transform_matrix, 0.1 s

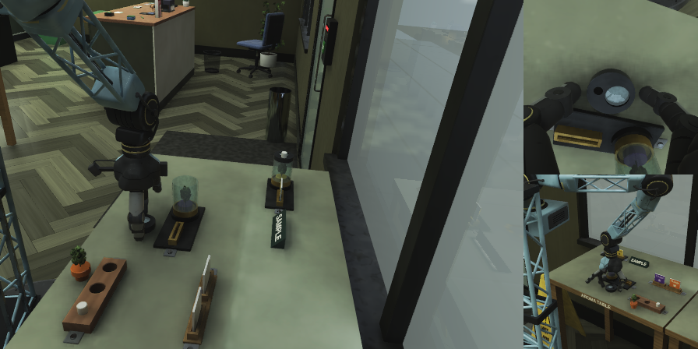R 404 -198 887, 0 2 -100, 0 100 2, 75, tips 0 -50 175, 30 125 157, 0 48 178, -30 124 158. Camera 521 -1028 1446, 18 87 -46, 98 -16 8
matrix: -1.000 0.004 -0.003 0.404 0.004 1.000 0.017 -0.198 0.003 0.017 -1.000 0.887; gripper: 0.075; thumb: 0.000 -0.050 0.175; index: 0.030 0.125 0.157; middle: 0.000 0.048 0.178; ring: -0.030 0.124 0.158

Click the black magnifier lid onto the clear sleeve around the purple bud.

matrix: -1.000 0.004 -0.002 0.404 0.004 1.000 0.017 -0.198 0.002 0.017 -1.000 0.886; gripper: 0.070; thumb: 0.000 -0.047 0.176; index: 0.030 0.124 0.157; middle: 0.000 0.044 0.178; ring: -0.030 0.125 0.157
